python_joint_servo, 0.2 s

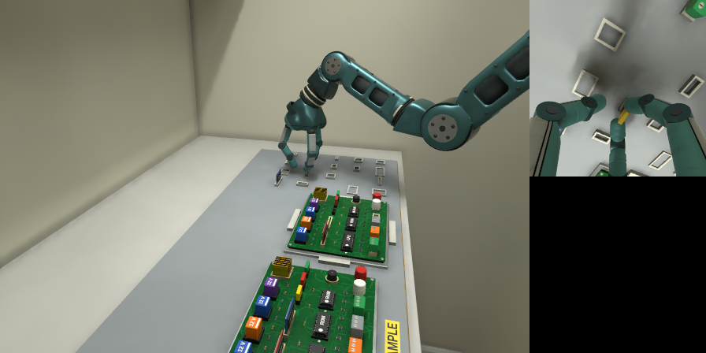R joints 0 32 84 16 -79 157, 605 27 41, 0 0 -100, -91 -42 0, 24, tips 0 -24 153, 16 9 151, -16 9 151. Torso joints 657. Base. Camera 77 787 388, 60 -70 -38, -76 -65 0
arm.servo_j([0.008, 0.554, 1.467, 0.287, -1.379, 2.738])
arm.gripper.move(0.024)
arm.move_thumb(0.000, -0.024, 0.153)
arm.move_index(0.016, 0.009, 0.151)
arm.move_middle(-0.016, 0.009, 0.151)
torso.move(0.657)
base.move(0.000, 0.000, 0.000)

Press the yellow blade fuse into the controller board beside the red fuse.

arm.servo_j([0.016, 0.521, 1.511, 0.307, -1.350, 2.728])
arm.gripper.move(0.009)
arm.move_index(0.010, 0.005, 0.149)
arm.move_middle(-0.011, 0.006, 0.149)
